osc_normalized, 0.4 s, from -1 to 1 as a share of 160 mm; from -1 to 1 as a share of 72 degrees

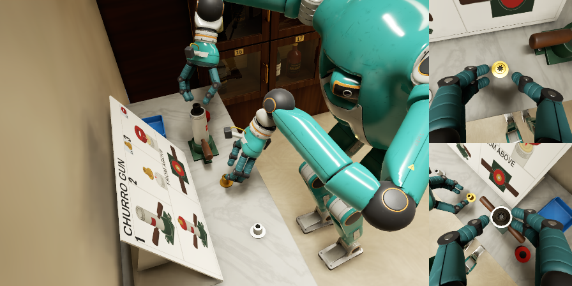R 549 -89 192, 38 35 -85, 68 -73 0, 35, tips 0 -27 145, 12 25 146, -12 25 146. L 526 80 55, 47 -16 -87, -33 -94 0, 36, tips 0 27 146, 12 -26 147, -12 -26 147. Base. Camera 733 627 711, -21 -69 -69, -93 37 -9

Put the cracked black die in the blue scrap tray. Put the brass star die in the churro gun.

[0.026, 0.026, -0.088, -0.004, 0.006, 0.001, 0.55, 0.000, 0.013, -0.002, 0.000, -0.007, 0.001, 0.000, -0.007, 0.005, 0.081, -0.031, -0.146, 0.020, 0.071, 0.000, 0.50, 0.000, 0.004, 0.004, 0.000, 0.006, -0.003, 0.000, 0.006, -0.003, 0.000, 0.000, 0.000]
